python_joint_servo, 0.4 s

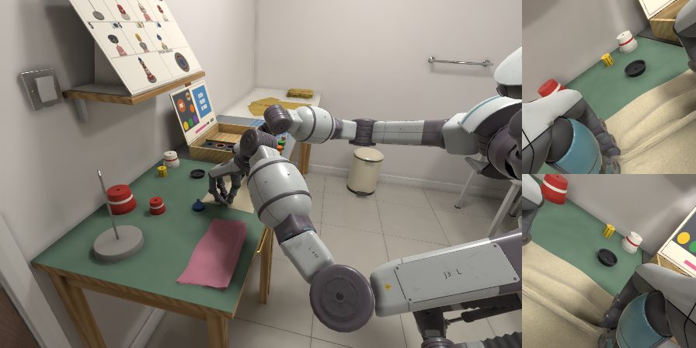R joints 99 44 -56 95 46 -79 44, 885 -242 823, -1 -1 -100, 100 -5 -1, 0, tips 21 45 154, 29 63 155, 6 60 154. L joints 98 15 -54 86 30 -89 47, 895 -47 823, 0 0 -100, -100 6 0, 0, tips 21 -44 154, 31 -63 155, 6 -62 155. Torso joints 284. Base. Camera 611 691 1359, 19 -85 -49, -97 -24 3
right.servo_j([1.723, 0.767, -0.975, 1.659, 0.797, -1.385, 0.772])
right.gripper.move(0.000)
right.move_thumb(0.021, 0.045, 0.154)
right.move_index(0.029, 0.063, 0.155)
right.move_middle(0.006, 0.060, 0.154)
left.servo_j([1.706, 0.260, -0.935, 1.508, 0.517, -1.547, 0.821])
left.gripper.move(0.000)
left.move_thumb(0.021, -0.044, 0.154)
left.move_index(0.031, -0.063, 0.155)
left.move_middle(0.006, -0.062, 0.155)
torso.move(0.284)
base.move(0.000, 0.000, 0.000)

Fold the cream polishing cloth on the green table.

right.servo_j([1.775, 0.741, -0.955, 1.619, 0.822, -1.426, 0.737])
right.move_thumb(0.023, 0.060, 0.149)
right.move_index(0.029, 0.053, 0.151)
right.move_middle(0.006, 0.057, 0.153)
left.servo_j([1.761, 0.233, -0.913, 1.463, 0.537, -1.578, 0.788])
left.gripper.move(0.001)
left.move_thumb(0.023, -0.060, 0.149)
left.move_index(0.030, -0.053, 0.151)
left.move_middle(0.006, -0.057, 0.152)
